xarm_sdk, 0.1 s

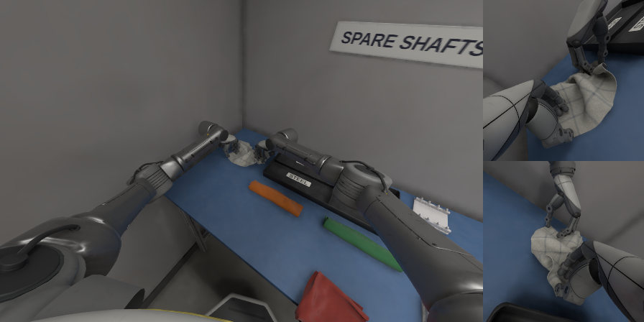R 791 46 16, 2 2 -100, 58 81 3, 16, tips 16 37 133, 25 68 135, 6 70 135, -11 67 132. L 806 216 17, 2 -2 -100, -80 60 -3, 34, tips 14 -26 134, 25 -76 135, 7 -76 136, -11 -76 131. Base. Head 12 44. Camera 137 18 635, 70 15 -70, 21 -98 0
right.set_servo_cartesian([791.1, 46.5, 15.7, 178.2, 0.2, 144.6])
right.set_gripper_position(135)
right.move_thumb(16.4, 36.8, 132.7)
right.move_index(24.5, 68.5, 134.7)
right.move_middle(6.3, 70.4, 134.8)
right.move_ring(-11.1, 66.7, 131.5)
left.set_servo_cartesian([805.7, 215.9, 16.7, -178.3, -0.1, -127.1])
left.set_gripper_position(278)
left.move_thumb(14.5, -25.7, 134.0)
left.move_index(25.0, -75.6, 135.4)
left.move_middle(6.5, -75.9, 135.7)
left.move_ring(-11.2, -76.3, 131.4)
base.move(0.0, 0.0, 0.0)
head.move(12.0, 44.1)

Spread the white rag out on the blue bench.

right.set_servo_cartesian([791.3, 46.8, 13.9, 178.2, 0.1, 144.6])
right.set_gripper_position(76)
right.move_thumb(16.9, 45.8, 130.2)
right.move_index(24.0, 63.5, 133.1)
right.move_middle(6.3, 66.4, 133.8)
right.move_ring(-11.1, 66.3, 131.5)
left.set_servo_cartesian([806.1, 215.8, 14.4, -178.1, -0.2, -127.1])
left.set_gripper_position(233)
left.move_thumb(15.0, -28.7, 134.0)
left.move_index(25.0, -71.6, 135.4)
left.move_middle(6.5, -71.4, 135.7)
left.move_ring(-11.2, -72.3, 131.4)
base.move(0.1, 0.0, 0.0)
head.move(11.8, 44.2)
